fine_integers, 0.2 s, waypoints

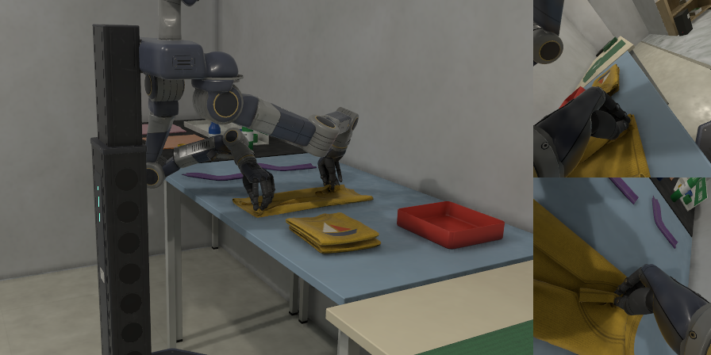R 588 30 36, 8 -24 -97, -2 97 -24, 0, tips 17 40 125, 23 53 126, 4 48 126, -13 47 122, -28 49 109. L 273 -58 28, 2 -29 -96, -6 96 -29, 0, tips 13 -41 124, 21 -46 124, 1 -50 126, -12 -47 122, -28 -49 109. Base. Camera -499 -1603 564, 45 86 -25, 89 -46 2
58824,3025,3648,-478,30462,-3698,0,1684,4039,12496,2283,5321,12622,382,4835,12609,-1274,4679,12204,-2800,4872,10873,27309,-5824,2812,-912,30973,-4563,0,1307,-4084,12376,2098,-4591,12415,145,-4991,12603,-1219,-4670,12154,-2760,-4891,10924,0,0,0

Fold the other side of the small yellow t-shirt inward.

58854,3022,3625,-480,30463,-3699,0,1684,5339,11746,2033,4971,12272,432,5085,12359,-1324,5729,12254,-2950,5822,11023,27317,-5774,2785,-901,30995,-4352,0,1707,-5188,11826,2096,-4894,12366,394,-5193,12404,-1319,-5620,12254,-2910,-5941,11024,32,-57,-1
